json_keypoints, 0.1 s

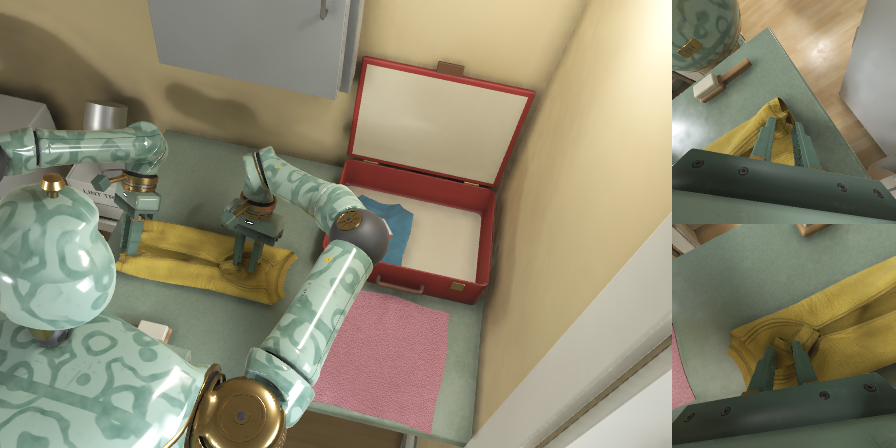R 475 -96 39, -43 6 -90, 14 99 0, 24. L 448 142 29, -65 0 -76, 52 73 -45, 24. Base. Camera -136 -354 1114, 57 8 -81, 25 -96 8
{"right": {"points": [526.4, -103.2, 147.6, 472.1, -118.0, 39.3, 478.4, -74.1, 39.2]}, "left": {"points": [525.8, 141.5, 120.0, 459.0, 157.7, 19.3, 436.1, 125.7, 38.9]}, "base": [0.0, 0.0, 0.000]}

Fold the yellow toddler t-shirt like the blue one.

{"right": {"points": [527.7, -102.7, 148.1, 473.5, -117.6, 39.8, 479.9, -73.7, 39.6]}, "left": {"points": [526.2, 141.7, 119.6, 459.5, 157.7, 18.7, 436.7, 125.8, 38.3]}}
